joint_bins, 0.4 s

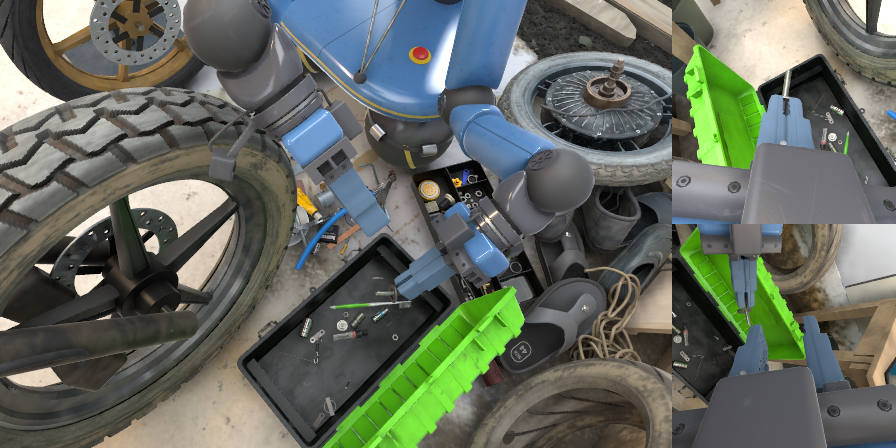R joints -44 66 50 41 -81 -116, 525 408 535, -11 79 -60, 29 60 74, 35. L joints 52 14 118 46 -96 -71, 497 487 395, 81 -14 -57, -43 -80 -42, 4. Torso joints 15. Camera 689 510 949, -29 -26 -92, -75 66 6

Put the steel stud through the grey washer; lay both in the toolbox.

128 128 131 128 126 129 94 109 120 85 105 169 138 0 128
